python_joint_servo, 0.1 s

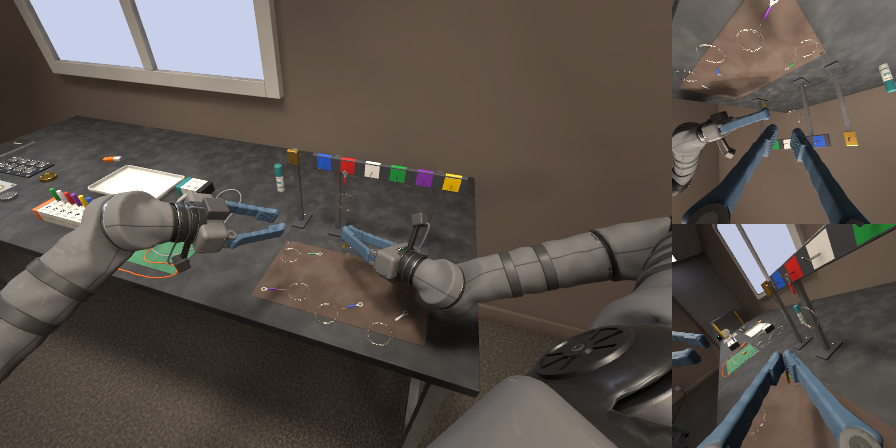R joints 24 86 -64 130 -37 -50 -26, 519 -352 970, 97 18 -14, 12 -93 -34, 0. L joints 65 15 -65 89 -108 56 -57, 559 -194 1045, 10 -88 -46, 96 -4 28, 21. Camera 92 -46 1437, 65 -41 -64, -54 -84 0
right.servo_j([0.411, 1.497, -1.121, 2.273, -0.641, -0.873, -0.455])
right.gripper.move(0.000)
left.servo_j([1.141, 0.256, -1.129, 1.559, -1.890, 0.972, -0.993])
left.gripper.move(0.021)

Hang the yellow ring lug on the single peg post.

right.servo_j([0.446, 1.444, -1.088, 2.287, -0.645, -0.914, -0.508])
left.servo_j([1.132, 0.247, -1.097, 1.552, -1.913, 0.966, -0.833])
